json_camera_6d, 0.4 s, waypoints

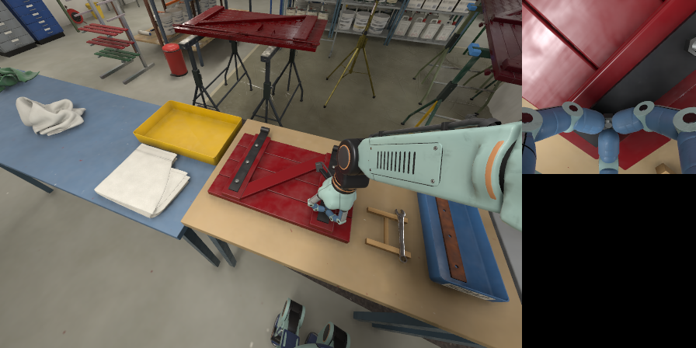R 199 113 572, 0 59 81, 99 9 -7, 7, tips 0 -13 132, 11 6 132, -8 5 132. Base. Camera 582, 0 -58 -81
{"arm": {"position": [0.199, 0.113, 0.572], "rotation": [0.115, -0.804, 0.583, 0.993, 0.094, -0.066], "gripper": 0.007, "thumb": [0.000, -0.013, 0.132], "index": [0.011, 0.006, 0.132], "middle": [-0.008, 0.005, 0.132]}, "base": [0.000, 0.000, 0.000]}

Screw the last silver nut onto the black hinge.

{"arm": {"position": [0.197, 0.114, 0.573], "rotation": [0.859, -0.417, 0.297, 0.512, 0.696, -0.504], "gripper": 0.000, "thumb": [0.000, -0.005, 0.126], "index": [0.001, -0.001, 0.124], "middle": [-0.001, 0.000, 0.127]}, "base": [0.000, 0.000, 0.000]}
